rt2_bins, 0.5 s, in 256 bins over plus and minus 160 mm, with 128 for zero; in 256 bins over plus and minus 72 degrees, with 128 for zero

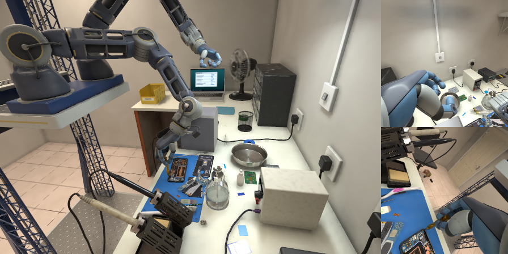R 591 -113 101, 1 -12 -99, -87 -50 5, 1, tips 12 33 103, 20 45 105, 4 48 105, -9 32 49. L 723 155 389, 0 -71 -71, -100 0 0, 14, tips 14 -21 91, 14 -58 92, 5 -36 62, -9 -34 55. Camera 813 -630 516, -21 87 -45, 98 20 -6

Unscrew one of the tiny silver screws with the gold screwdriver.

0 128 129 128 128 128 166 255 128 128 128 128 128 128 128 128 128 128 128 128 128 128 128 128 128 128 210 128 128 128 128 128 128 128 128 128 128 128 128
